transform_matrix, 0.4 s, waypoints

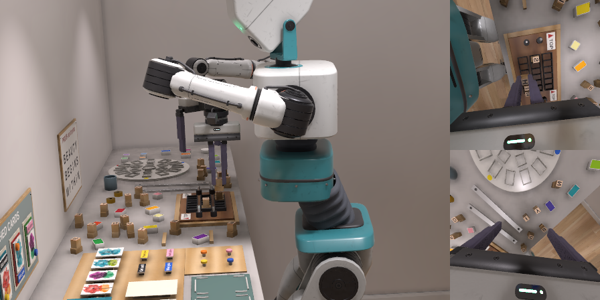R 360 -381 943, 0 0 -100, -74 -67 0, 128. L 262 -56 912, 0 0 -100, 99 14 0, 17. Base. Camera 24 1797 1422, 11 -97 -22, -99 -11 -4
right matrix: 0.670 -0.742 0.001 0.360 -0.742 -0.670 -0.001 -0.381 0.001 0.000 -1.000 0.943; gripper: 0.128
left matrix: -0.137 0.991 0.001 0.262 0.991 0.137 -0.001 -0.056 -0.001 0.001 -1.000 0.912; gripper: 0.017
base: 0.000 0.000 0.000

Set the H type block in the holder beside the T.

right matrix: 0.670 -0.743 0.001 0.360 -0.743 -0.670 -0.001 -0.381 0.002 0.000 -1.000 0.944
left matrix: -0.141 0.990 -0.002 0.261 0.990 0.141 -0.002 -0.056 -0.002 -0.002 -1.000 0.910; gripper: 0.012
